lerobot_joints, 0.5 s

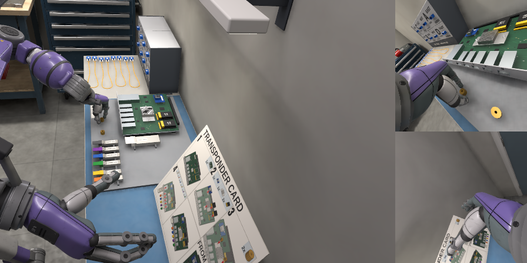R joints 38 75 41 139 -115 95 -42, 421 -356 414, 86 43 -27, 35 -89 -30, 96, tips 15 -12 123, 21 106 124, 4 106 125, -13 107 122. L joints 83 90 -80 130 38 -81 106, 382 418 25, 0 0 -100, -57 -82 0, 14, tips 15 -26 125, 15 -67 126, 6 -43 75, -10 -40 66. Torso joints 440. Base. Camera 397 -669 815, 28 74 -61, 96 -26 11
{"right_j1.pos": 38.2, "right_j2.pos": 74.8, "right_j3.pos": 40.9, "right_j4.pos": 138.9, "right_j5.pos": -114.6, "right_j6.pos": 95.1, "right_j7.pos": -42.3, "right_grip.pos": 100, "right_thumb_x.pos": 15.0, "right_thumb_y.pos": -12.0, "right_thumb_z.pos": 123.1, "right_index_x.pos": 21.1, "right_index_y.pos": 105.7, "right_index_z.pos": 124.2, "right_middle_x.pos": 3.9, "right_middle_y.pos": 106.3, "right_middle_z.pos": 125.3, "right_ring_x.pos": -12.5, "right_ring_y.pos": 106.7, "right_ring_z.pos": 121.6, "left_j1.pos": 82.6, "left_j2.pos": 89.7, "left_j3.pos": -80.2, "left_j4.pos": 130.1, "left_j5.pos": 37.7, "left_j6.pos": -81.3, "left_j7.pos": 106.3, "left_grip.pos": 15, "left_thumb_x.pos": 15.0, "left_thumb_y.pos": -26.2, "left_thumb_z.pos": 124.7, "left_index_x.pos": 15.4, "left_index_y.pos": -67.4, "left_index_z.pos": 125.6, "left_middle_x.pos": 6.2, "left_middle_y.pos": -43.4, "left_middle_z.pos": 74.6, "left_ring_x.pos": -9.9, "left_ring_y.pos": -40.2, "left_ring_z.pos": 65.8, "t1.pos": 439.5, "forward.pos": 0.0, "left.pos": 0.0, "turn_left.pos": 0.0}

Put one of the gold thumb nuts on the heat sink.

{"right_j1.pos": 38.2, "right_j2.pos": 74.8, "right_j3.pos": 40.9, "right_j4.pos": 138.9, "right_j5.pos": -114.6, "right_j6.pos": 95.1, "right_j7.pos": -42.4, "right_grip.pos": 100, "right_thumb_x.pos": 14.9, "right_thumb_y.pos": -12.0, "right_thumb_z.pos": 123.1, "right_index_x.pos": 21.1, "right_index_y.pos": 105.6, "right_index_z.pos": 124.3, "right_middle_x.pos": 3.9, "right_middle_y.pos": 106.3, "right_middle_z.pos": 125.3, "right_ring_x.pos": -12.6, "right_ring_y.pos": 106.7, "right_ring_z.pos": 121.6, "left_j1.pos": 82.6, "left_j2.pos": 89.8, "left_j3.pos": -80.2, "left_j4.pos": 130.1, "left_j5.pos": 37.7, "left_j6.pos": -81.3, "left_j7.pos": 106.3, "left_grip.pos": 0, "left_thumb_x.pos": 16.1, "left_thumb_y.pos": -38.7, "left_thumb_z.pos": 122.7, "left_index_x.pos": 16.5, "left_index_y.pos": -54.7, "left_index_z.pos": 123.7, "left_middle_x.pos": 6.2, "left_middle_y.pos": -43.4, "left_middle_z.pos": 72.7, "left_ring_x.pos": -9.9, "left_ring_y.pos": -40.2, "left_ring_z.pos": 64.8, "t1.pos": 439.5, "forward.pos": 0.0, "left.pos": 0.0, "turn_left.pos": 0.0}
